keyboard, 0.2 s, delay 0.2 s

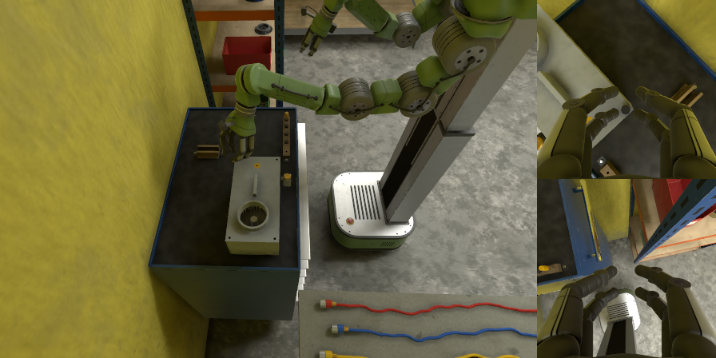R 128 745 1112, -39 92 10, 23 -1 97, 24, tips 18 -20 147, 18 20 147, -18 20 146, -18 -20 147. L -137 784 620, -30 90 -30, -70 1 72, 23, tips 18 20 146, 18 -19 146, -18 -19 146, -18 18 146. Base. Camera 926, -3 83 55, 100 3 0

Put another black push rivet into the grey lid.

R> x1 L> d34 f8 w27 q5 z3
